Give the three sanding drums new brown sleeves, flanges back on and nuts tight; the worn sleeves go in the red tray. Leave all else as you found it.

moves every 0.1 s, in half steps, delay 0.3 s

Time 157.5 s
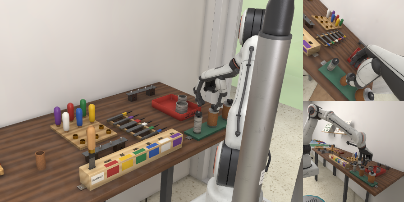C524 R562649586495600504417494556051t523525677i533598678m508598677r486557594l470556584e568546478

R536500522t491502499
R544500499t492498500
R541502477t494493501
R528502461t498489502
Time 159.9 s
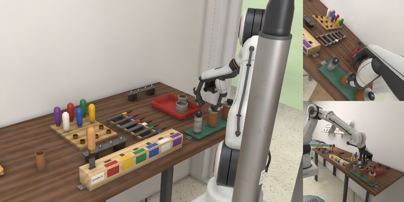C524 R562649586495600504417494556053t522524678i533598678m508598677r486557594l470556584e568546478

R536500520t491503499
R544500499t491498500
R541502477t493493501
R528502461t496489502
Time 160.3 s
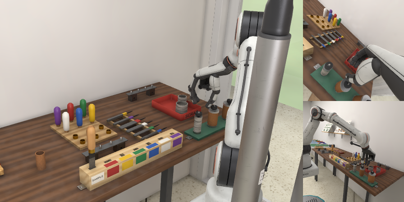C524 R559649593495600503418495556037t528539676i533598678m508598677r486557594l470556584e568549484

R511502454t501486503
R485500460t507488503
R464498478t509494501
R452498504t508500500
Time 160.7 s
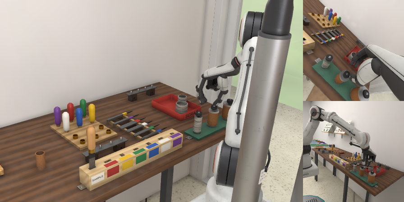C524 R567649591495600504417494556034t513542674i533598678m508598677r486557594l470556584e571549483

R451500524t506505500
R463500536t502511499
R485498545t496519498
R519498543t490514498
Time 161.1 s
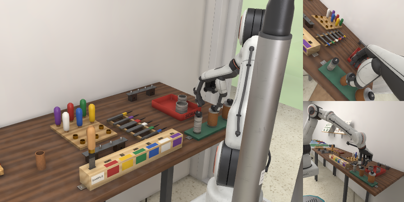C524 R562649586495600504417494556054t522522678i533598678m508598677r486557594l470556584e568546479

R543500525t493506499
R548498494t497501500
R539498467t498497500
R523500454t501494501
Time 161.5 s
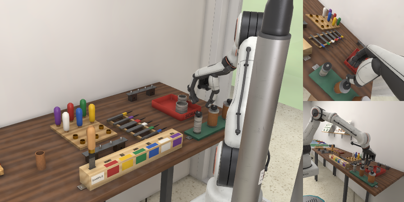C524 R559649594496600503417495556040t524537676i533598678m508598677r486557594l470556584e568550485

R506500450t504492502
R481500460t508494502
R462500478t508498501
R452498502t506502500
